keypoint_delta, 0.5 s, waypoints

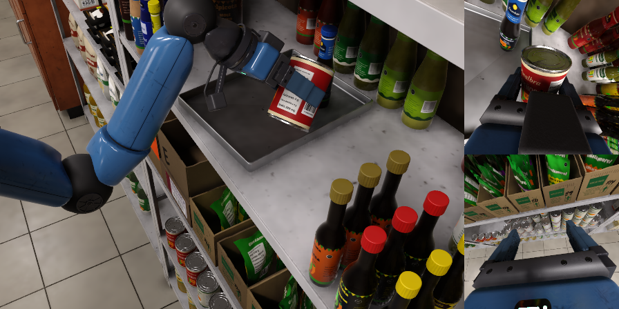R -17 758 141, 63 65 41, 50 6 -86, 94. L 108 448 616, 76 64 7, 40 -38 -83, 74. Camera 1775, -1 69 72, 100 1 0

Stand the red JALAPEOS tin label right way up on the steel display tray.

R500500499499500501499500501 L410551536526445571532394567
